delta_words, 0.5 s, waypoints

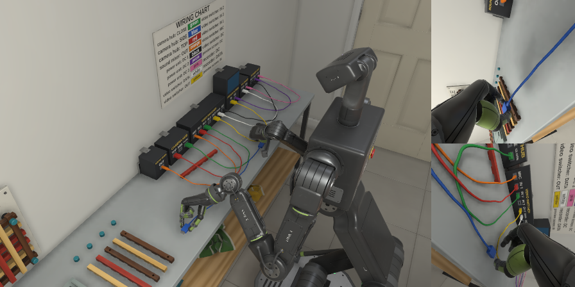R 200 1029 1317, 31 79 53, -87 1 50, 16, tips 15 25 124, 16 68 125, 6 43 74, -10 40 66, -21 40 59. L -109 988 793, -34 74 -58, 86 -1 -51, 6, tips 16 -33 124, 15 -64 125, 7 -45 62, -10 -43 56, -22 -42 51. Base. Camera 1911, -1 62 78, 100 1 0

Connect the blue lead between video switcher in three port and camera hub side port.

R right 1 down 31 away 7 tipaway 5 ccw 1 tipright 3 open 1t500500500i500500500m500500500r500500500l499500500 L right 0 close 6t500489497i502511497m500500500r500500500l501500501 B500500500
